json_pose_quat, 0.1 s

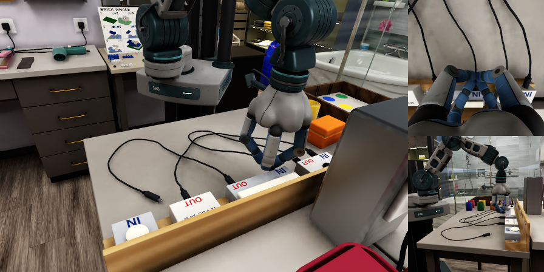R 475 366 57, -2 -2 -100, 5 100 -2, 6, tips 0 -11 154, 9 0 153, 0 14 155, -14 0 155. Base. Camera 908 334 360, -83 -20 -53, -26 96 5
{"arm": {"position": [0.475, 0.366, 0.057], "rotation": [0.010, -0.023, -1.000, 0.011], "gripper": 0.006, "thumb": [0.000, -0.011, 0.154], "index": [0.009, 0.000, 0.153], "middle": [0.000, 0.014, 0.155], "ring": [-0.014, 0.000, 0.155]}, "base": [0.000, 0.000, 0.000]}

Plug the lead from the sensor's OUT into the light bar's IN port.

{"arm": {"position": [0.480, 0.371, 0.058], "rotation": [0.006, -0.024, -1.000, 0.007], "gripper": 0.000, "thumb": [0.000, 0.004, 0.144], "index": [-0.014, 0.000, 0.136], "middle": [0.000, -0.014, 0.135], "ring": [0.015, 0.000, 0.135]}}
